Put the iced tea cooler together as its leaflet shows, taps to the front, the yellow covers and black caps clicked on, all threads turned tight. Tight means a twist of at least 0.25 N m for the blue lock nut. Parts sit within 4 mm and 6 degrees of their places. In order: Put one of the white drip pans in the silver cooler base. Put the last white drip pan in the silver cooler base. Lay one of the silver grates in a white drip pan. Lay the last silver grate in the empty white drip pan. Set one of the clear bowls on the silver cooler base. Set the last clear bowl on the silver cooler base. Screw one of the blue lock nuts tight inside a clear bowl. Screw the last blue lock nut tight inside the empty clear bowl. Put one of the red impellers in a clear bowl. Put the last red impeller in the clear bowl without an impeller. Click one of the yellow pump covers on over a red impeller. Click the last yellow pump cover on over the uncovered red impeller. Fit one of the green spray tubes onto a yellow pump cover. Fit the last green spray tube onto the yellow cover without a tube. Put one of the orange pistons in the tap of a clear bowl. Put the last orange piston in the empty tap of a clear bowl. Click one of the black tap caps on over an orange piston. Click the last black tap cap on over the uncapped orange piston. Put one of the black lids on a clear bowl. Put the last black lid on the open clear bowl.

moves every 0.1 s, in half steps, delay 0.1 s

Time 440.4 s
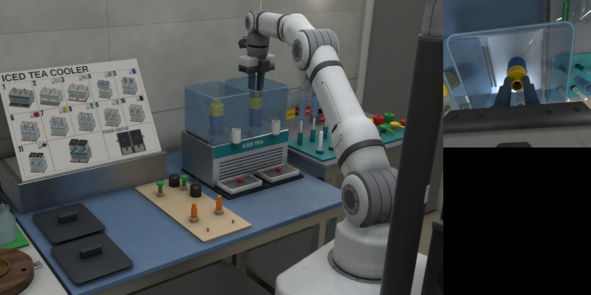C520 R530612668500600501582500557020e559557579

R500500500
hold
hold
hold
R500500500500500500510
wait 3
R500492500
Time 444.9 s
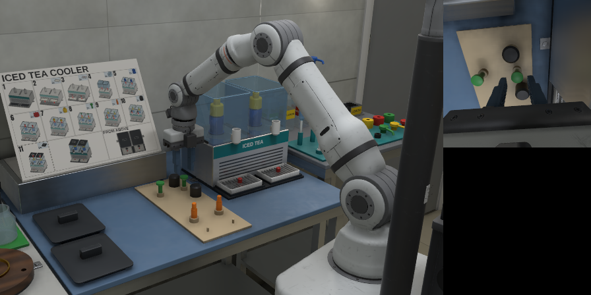C520 R476656613500600500582500558036e532549556

R500526500
hold
hold
R500500500
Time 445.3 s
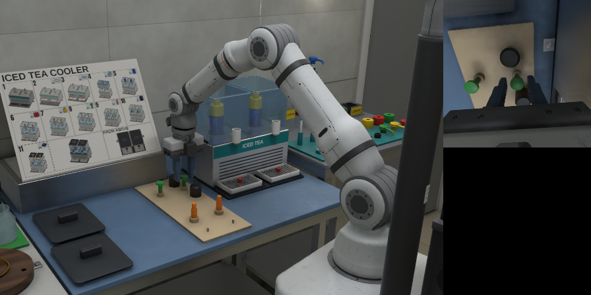C520 R476662613500600500582500558036e531552557

hold
hold
R500498500500500500464
hold
hold
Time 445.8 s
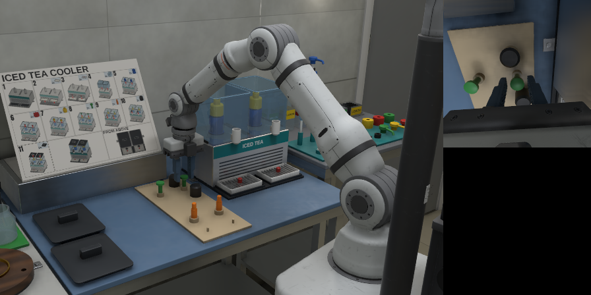C520 R476662613500600500582500558036e531552557

hold
hold
hold
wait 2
R500480500
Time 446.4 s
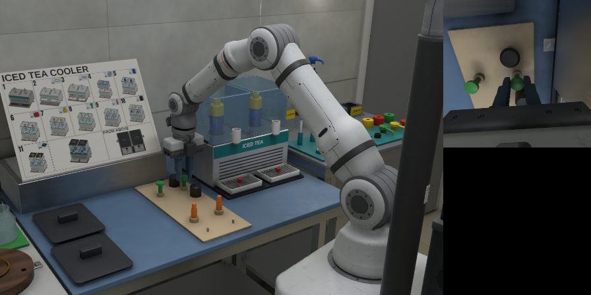C520 R476661613500600500582500558022e531552557

R502454500
R502416500
R502390500
R500372498
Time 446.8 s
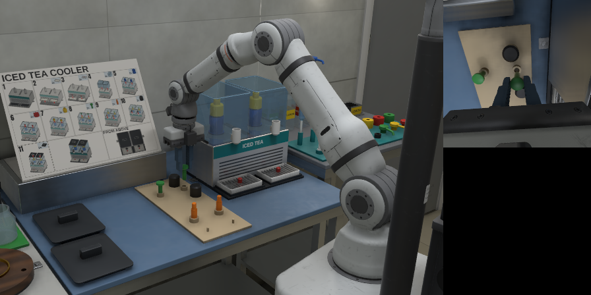C520 R476650613500600500582500558022e533548555

R502368498
R500364500
R502364502
R501364510
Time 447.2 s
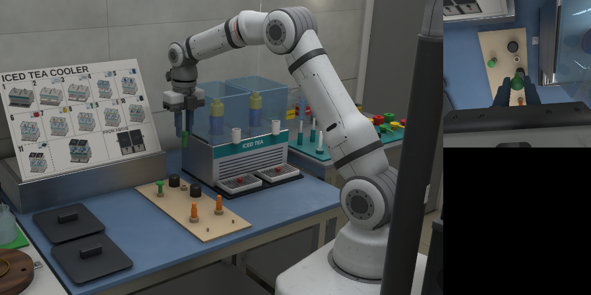C520 R476624613500600500582500558022e539541549

R501370522
R503378548
R508392570
R523412588500502500500
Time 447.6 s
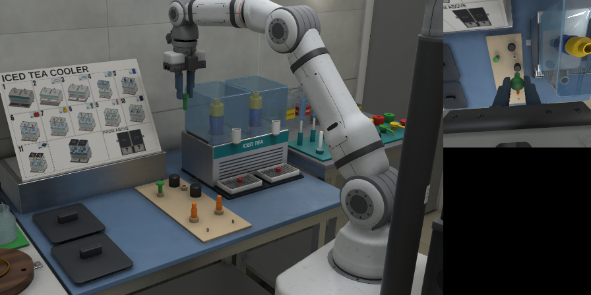C520 R476598619500600500581500558022e540540549

R534432594
R556456593
R574480586
R581510569
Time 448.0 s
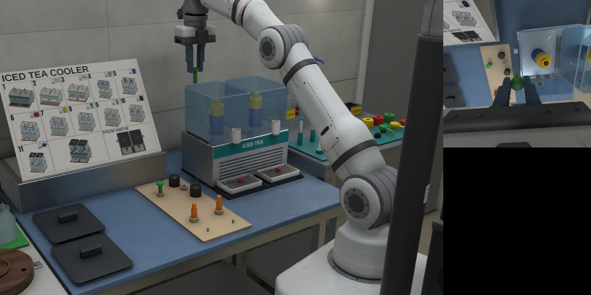C520 R485585637500600500582500557022e537553564

R576536551
R555552528
R532558513
R511542504
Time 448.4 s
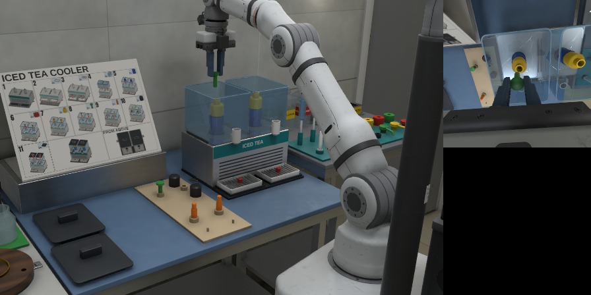C520 R498592646500600499582501557022e544552568

R502520502
hold
hold
hold
R502516500
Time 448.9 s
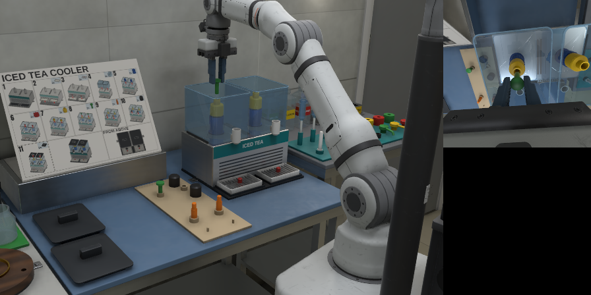C520 R499596646500600500582500557022e546550567

R502532498
R502536498
R500528498
R500520500
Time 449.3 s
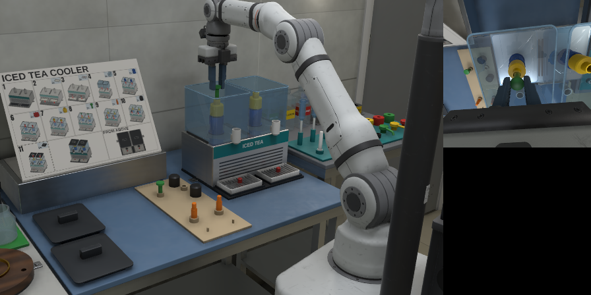C520 R499602646500600500582500557022e546549566

R500516500
hold
hold
hold
